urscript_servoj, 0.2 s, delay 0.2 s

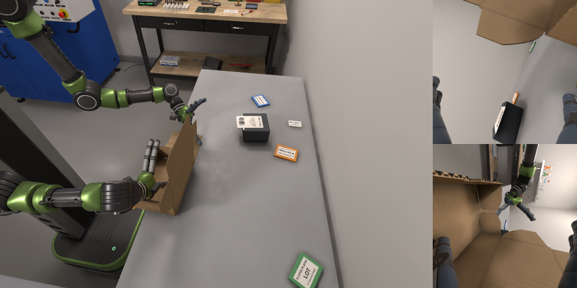R joints -6 5 96 35 -84 -79, 533 23 106, 14 97 -21, -13 22 97, 126, tips 0 -97 133, 12 102 128, -12 102 129. L joints 25 5 82 61 -72 -65, 631 247 106, 82 -55 16, -3 -33 -94, 126, tips 0 99 130, 12 -101 129, -12 -101 129. Torso joints 682. Base. Camera 803 -412 753, -11 65 -75, 99 17 0
servoj([-0.1038, 0.0864, 1.6738, 0.6163, -1.4694, -1.3838]) # right
rq_move(0) # right
set_thumb([0.000, -0.097, 0.133]) # right
set_index([0.012, 0.102, 0.128]) # right
set_middle([-0.012, 0.102, 0.129]) # right
servoj([0.4362, 0.0824, 1.4330, 1.0605, -1.2578, -1.1284]) # left
rq_move(0) # left
set_thumb([0.000, 0.099, 0.130]) # left
set_index([0.012, -0.101, 0.129]) # left
set_middle([-0.012, -0.101, 0.129]) # left
set_torso([0.682])
set_base([0.000, 0.000, 0.0000])

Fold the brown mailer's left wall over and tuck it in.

servoj([-0.1040, 0.0859, 1.6550, 0.6153, -1.4591, -1.3897]) # right
set_thumb([0.000, -0.109, 0.118]) # right
set_index([0.012, 0.102, 0.129]) # right
set_middle([-0.012, 0.103, 0.128]) # right
servoj([0.4425, 0.0602, 1.4784, 1.0397, -1.2611, -1.0981]) # left
set_thumb([0.000, 0.108, 0.121]) # left
set_index([0.012, -0.103, 0.128]) # left
set_middle([-0.012, -0.103, 0.128]) # left
set_base([0.000, 0.000, 0.0003])
